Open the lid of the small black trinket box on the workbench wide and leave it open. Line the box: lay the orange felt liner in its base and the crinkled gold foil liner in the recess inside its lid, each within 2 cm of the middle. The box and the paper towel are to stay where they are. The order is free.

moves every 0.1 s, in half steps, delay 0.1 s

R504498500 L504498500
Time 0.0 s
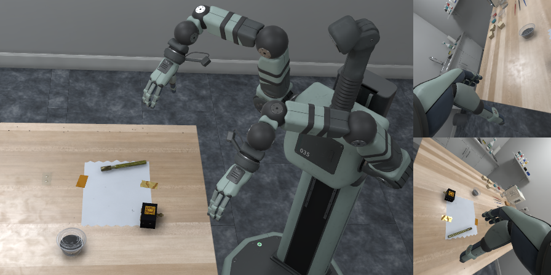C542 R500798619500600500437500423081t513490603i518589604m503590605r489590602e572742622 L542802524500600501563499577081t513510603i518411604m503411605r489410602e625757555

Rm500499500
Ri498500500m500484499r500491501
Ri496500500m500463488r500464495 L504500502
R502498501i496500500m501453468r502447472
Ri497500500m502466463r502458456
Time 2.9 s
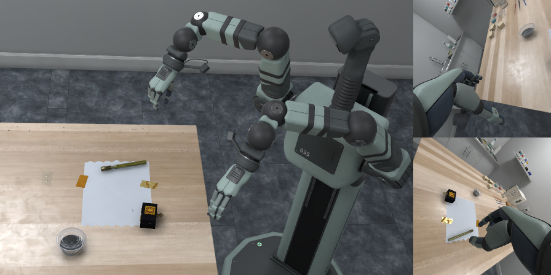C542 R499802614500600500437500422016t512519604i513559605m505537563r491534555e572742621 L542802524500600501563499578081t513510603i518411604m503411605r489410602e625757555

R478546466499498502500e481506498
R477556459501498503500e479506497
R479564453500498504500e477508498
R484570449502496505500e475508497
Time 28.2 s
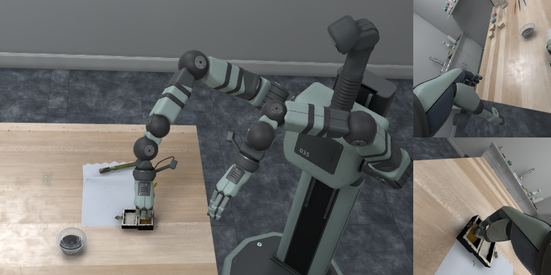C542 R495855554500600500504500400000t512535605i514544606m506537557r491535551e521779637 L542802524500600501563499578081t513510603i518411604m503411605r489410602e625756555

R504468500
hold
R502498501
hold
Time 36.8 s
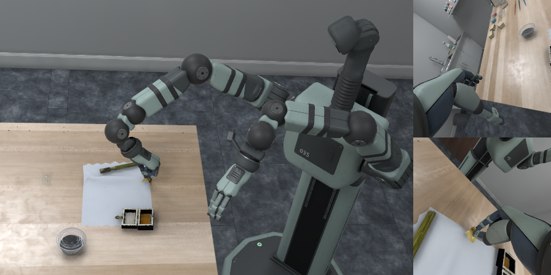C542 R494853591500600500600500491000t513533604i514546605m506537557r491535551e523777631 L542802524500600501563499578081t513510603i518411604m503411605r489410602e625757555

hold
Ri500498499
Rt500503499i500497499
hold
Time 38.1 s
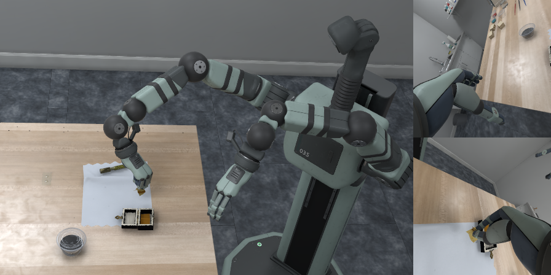C542 R488846571500600501565501424000t513533604i514545605m506537557r491535551e521779636 L542802524500600501563499578081t513510603i518411604m503411605r489410602e625757555

R483498426499582502500e495510496
R488504435499570502500
R492506455499552502500
R495504472499532502500
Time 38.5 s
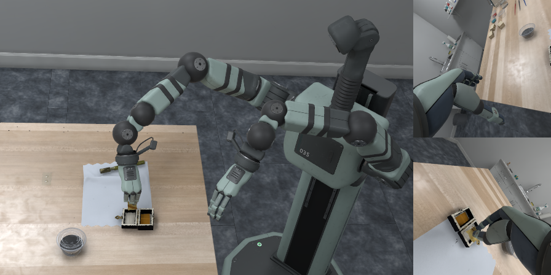C542 R484846556500600500514500401000t513533604i514545605m506537557r491535551e521780635 L542802524500600501563499578081t513510603i518411604m503411605r489410602e625757555

R499500487499516502500
R502498496
hold
hold
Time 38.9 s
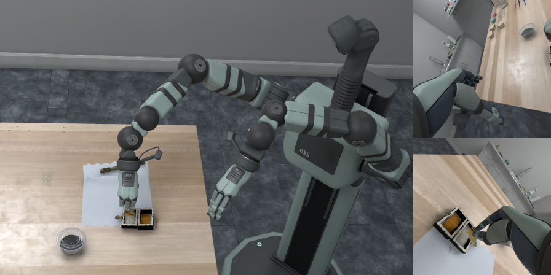C542 R483847553500600500503500400000t513533604i514545605m506537557r491535551e521780634 L542802524500600501563499578081t513510603i518411604m503411605r489410602e625757555

R506512501500490500500
R508526501500484500500
R505532502500488500500
R505528502
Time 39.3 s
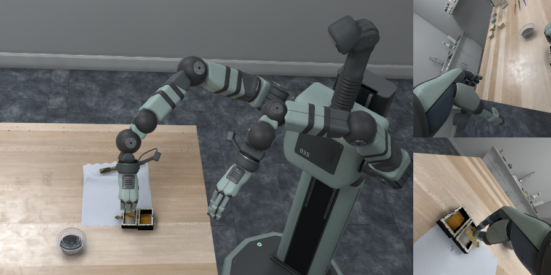C542 R484851554500600500510500401000t513533604i514545605m506537557r491535551e521782633 L542802524500600501563499578081t513510603i518411604m503411605r489410602e625757555

R504526502
R504524502
R504514502t500501500i500500499m500500502r500499501
Rt500496500i499505500m500499503r500499503
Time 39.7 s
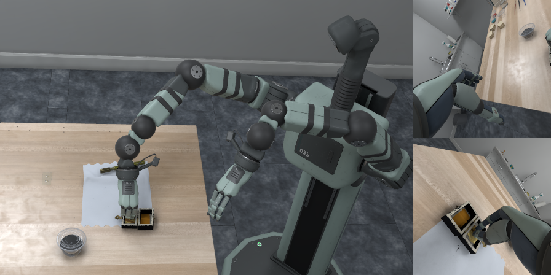C542 R484856554500600500511500401000t513533604i514545605m506537557r491535551e519784633 L542802524500600501563499578081t513510603i518411604m503411605r489410602e625757555

Rt500492500i499508500m499499504r500499504
R502496501i499507501
Rm500500502
hold
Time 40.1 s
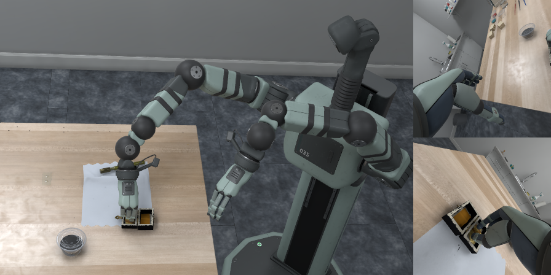C542 R484856554500600500511500401005t513526604i513552605m505536561r491534555e519785633 L542802524500600501563499578081t513510603i518411604m503411605r489410602e625757555

Rm500501501
hold
R504490500
R504482500
R504476502
R504474502
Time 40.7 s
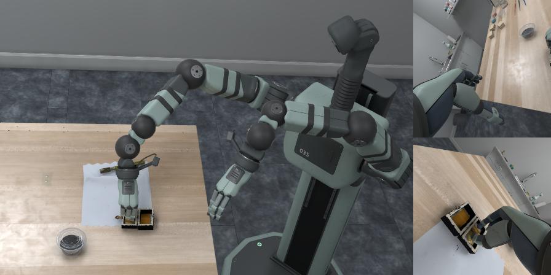C542 R484855554500600500511500401007t513525604i513553605m505537562r491534555e520784633 L542802524500600501563499578081t513510603i518411604m503411605r489410602e625757555

R503476499
R503480499
hold
R504494502
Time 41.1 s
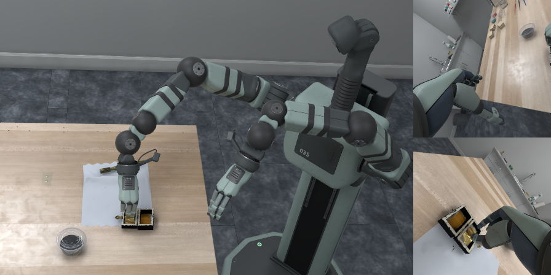C542 R484850554500600500511500401007t513525604i513553605m505537562r491534555e520782633 L542802524500600501563499578081t513510603i518411604m503411605r489410602e625757555

hold
hold
R501502498500506500500i500498500
R499504497500510500500t500504500i501495500
R501508498500508500500i501495500
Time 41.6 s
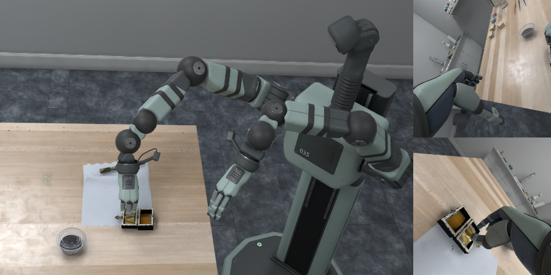C542 R484850553500600500510500400007t513525604i513553606m505537562r491534555e521782633 L542802524500600501563499578081t513510603i518411604m503411605r489410602e625757555

R503508499i501494500
R502508501t500503500i500495500
R502506501t500503501i500494500
R504506502t500503500
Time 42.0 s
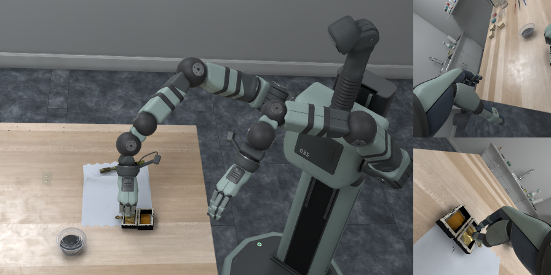C542 R483852553500600500506500400000t513530604i514546606m505537562r491534555e520783633 L542802524500600501563499578081t513510603i518411604m503411605r489410602e625757555

R504508500t500504500
R504510502t500505500
R502510501t500505500
R502510501t500504499i500497499
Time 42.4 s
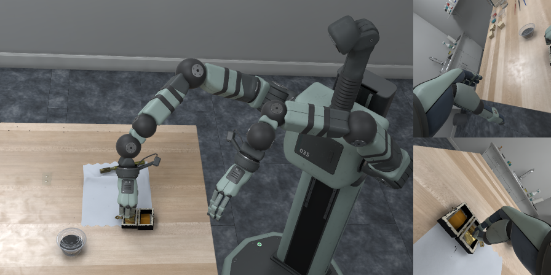C542 R484854553500600500506500400000t513532605i514542605m505537562r491534555e520784633 L542802524500600501563499578081t513510603i518411604m503411605r489410602e625757555

R503510499t500505498i501493498m500500498r500500498
R504508500m500500497
R504502502r500500498
R504490502m500500497r500501498
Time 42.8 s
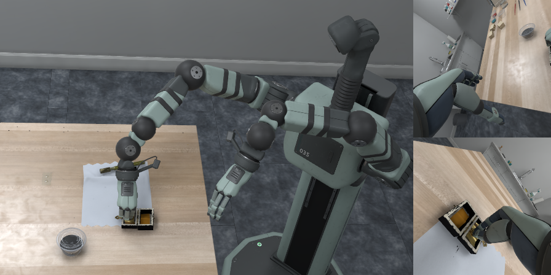C542 R483857553500600500506500400000t512533605i514541605m505537560r491534553e519785633 L542802524500600501563499578081t513510603i518411604m503411605r489410602e625757555

R504478502
R504466502t501506498r500501498
R504458502
R503470499
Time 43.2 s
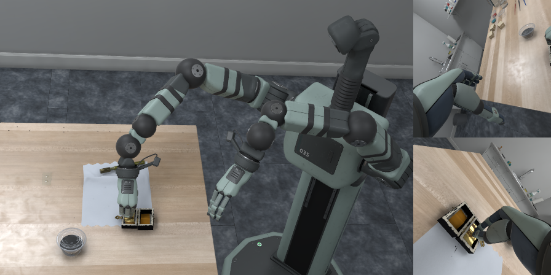C542 R483853553500600500506500400000t512533605i514541605m505537558r491535552e520783633 L542802524500600501563499578081t513510603i518411604m503411605r489410602e625757555

R503486499i501496499
hold
hold
R519478515500504500500t501505499i500497499
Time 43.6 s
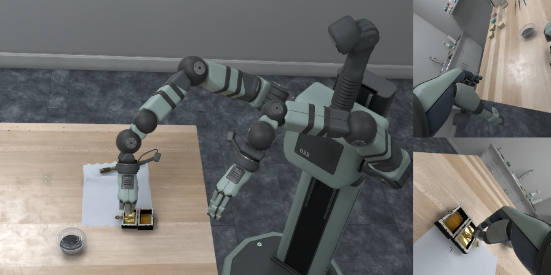C542 R483849553500600500506500400000t512533605i515541605m505537558r491535551e521781633 L542802524500600501563499578081t513510603i518411604m503411605r489410602e625757555

R539456531500510500500t500494501i498508502m500500501r500499501e506472551
R557434548500516500500t500472502i498531503m500500503r500499503
R570424558500518500500t500459499i497544499m500500504r500499504
R575420562500520500500t501465497i500537496r500500504
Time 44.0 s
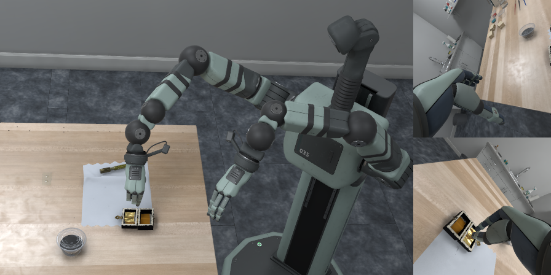C542 R491840560500600500498500400019t512517607i512561608m505537560r491534553e524773648 L542802524500600501563499577081t513510603i518411604m503411605r489410602e625756555

R572428559500518500500
R557444548501514498500t500492498m500500501
R540464533503510499500
R521482516503506499500
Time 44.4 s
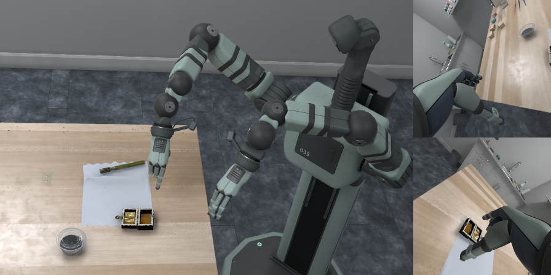C542 R504826572500600499486499401058t513490603i513585605m505537562r491534556e529769663 L543802524500600501563499578081t513510603i518411604m503411605r489410602e625756555

R509492504
R504498500500500500500
hold
hold
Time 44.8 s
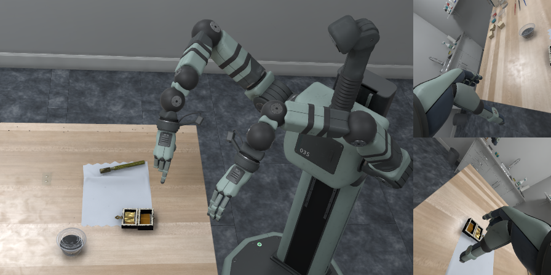C542 R506825573500600500484500401059t513490603i513585605m505537562r491534556e530768663 L542802524500600501563499578081t513510603i518411604m503411605r489410602e625757555

hold
hold
hold
hold
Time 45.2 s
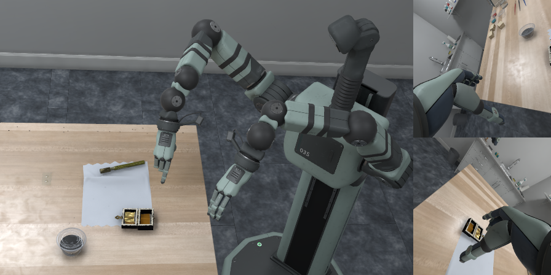C542 R506825573500600500484500401059t513490603i513585605m505537562r491534556e530768663 L542802524500600501563499577081t513510603i518411604m503411605r489410602e625756555

hold
hold
hold
hold
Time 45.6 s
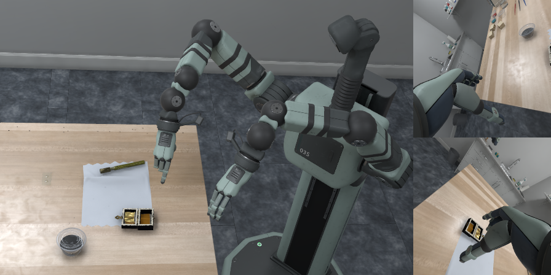C542 R506825573500600500484500401059t513490603i513585605m505537562r491534556e530768663 L542802524500600501563499578081t513510603i518411604m503411605r489410602e625756555

done
